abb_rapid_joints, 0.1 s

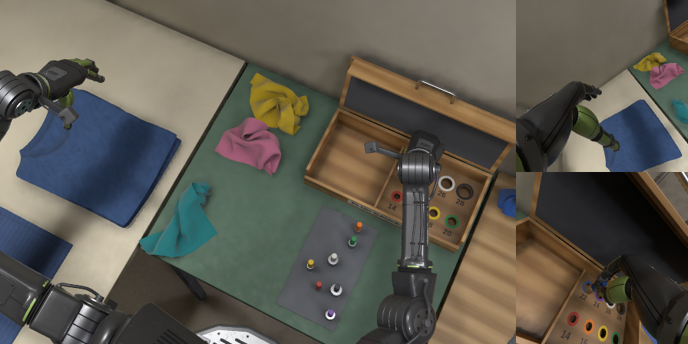R joints 70 19 -49 54 39 -70 23, 707 -189 962, -1 -1 -100, 100 2 -1, 0, tips 15 41 123, 22 49 124, 6 61 126, -10 43 55, -22 42 50. L joints 3 109 24 97 104 -77 15, 421 450 1225, 0 0 -100, -100 -1 0, 96, tips 15 12 123, 21 -106 124, 4 -106 125, -13 -107 122, -28 -104 102. Torso joints 432. Base. Camera 84 -174 2371, 29 19 -94, 45 -89 -4
T_ROB_R: MoveAbsJ [70.4,18.7,-49.2,53.8,39.2,-70.1,23.4], vmax, fine, tool0;
T_ROB_R: g_MoveTo 0.0;
T_ROB_R: Set_thumb [14.8,41.3,123.4];
T_ROB_R: Set_index [21.9,48.6,123.6];
T_ROB_R: Set_middle [6.3,60.9,125.7];
T_ROB_R: Set_ring [-9.9,42.7,55.5];
T_ROB_R: Set_little [-22.1,41.9,50.5];
T_ROB_L: MoveAbsJ [3.5,108.7,23.7,97.4,104.0,-77.2,15.3], vmax, fine, tool0;
T_ROB_L: g_MoveTo 96.0;
T_ROB_L: Set_thumb [15.0,12.0,123.1];
T_ROB_L: Set_index [21.1,-105.6,124.2];
T_ROB_L: Set_middle [4.0,-106.2,125.3];
T_ROB_L: Set_ring [-12.6,-106.9,121.5];
T_ROB_L: Set_little [-28.2,-104.4,102.2];
Set_torso [432.0];
Set_base [0.0,0.0,0.0];

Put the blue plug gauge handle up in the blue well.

T_ROB_R: MoveAbsJ [70.9,17.5,-49.2,50.2,39.0,-68.0,22.1], vmax, fine, tool0;
T_ROB_R: Set_thumb [15.9,62.2,113.5];
T_ROB_R: Set_index [21.0,40.2,119.9];
T_ROB_R: Set_middle [5.2,43.2,116.5];
T_ROB_R: Set_ring [-10.0,42.5,55.7];
T_ROB_R: Set_little [-21.7,41.9,50.4];
T_ROB_L: MoveAbsJ [3.6,108.6,23.7,97.4,104.0,-77.3,15.3], vmax, fine, tool0;
